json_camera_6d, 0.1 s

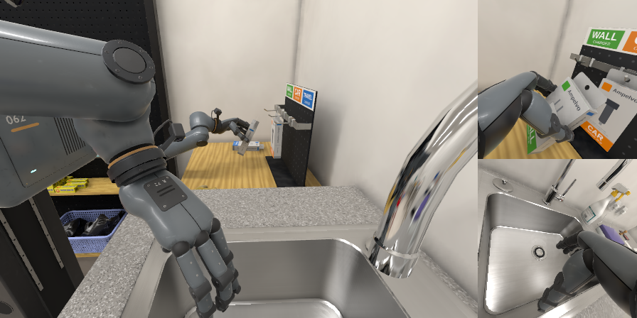R -61 144 289, 0 92 40, 79 24 -56, 96, tips 17 -13 122, 29 106 123, 6 107 125, -18 107 121. L 42 -109 934, 83 54 11, -27 57 -77, 74, tips 17 -1 124, 28 -94 127, 6 -89 125, -16 -90 121. Base. Camera 440, 0 -92 -40
{"right": {"position": [-0.061, 0.144, 0.289], "rotation": [0.612, -0.317, 0.724, 0.791, 0.242, -0.562], "gripper": 0.096, "thumb": [0.017, -0.013, 0.122], "index": [0.029, 0.106, 0.123], "middle": [0.006, 0.107, 0.125], "ring": [-0.018, 0.107, 0.121]}, "left": {"position": [0.042, -0.109, 0.934], "rotation": [0.480, -0.615, -0.626, -0.271, 0.574, -0.772], "gripper": 0.074, "thumb": [0.017, -0.001, 0.124], "index": [0.028, -0.094, 0.127], "middle": [0.006, -0.089, 0.125], "ring": [-0.016, -0.090, 0.121]}, "base": [0.000, 0.000, 0.000]}

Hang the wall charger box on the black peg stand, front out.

{"right": {"position": [-0.061, 0.144, 0.289], "rotation": [0.612, -0.317, 0.724, 0.791, 0.242, -0.562], "gripper": 0.096, "thumb": [0.017, -0.013, 0.122], "index": [0.029, 0.106, 0.124], "middle": [0.006, 0.107, 0.125], "ring": [-0.018, 0.107, 0.121]}, "left": {"position": [0.047, -0.130, 0.952], "rotation": [0.353, -0.776, -0.523, -0.113, 0.520, -0.847], "gripper": 0.058, "thumb": [0.017, -0.025, 0.125], "index": [0.028, -0.087, 0.128], "middle": [0.006, -0.078, 0.123], "ring": [-0.017, -0.085, 0.121]}, "base": [0.000, 0.000, 0.000]}
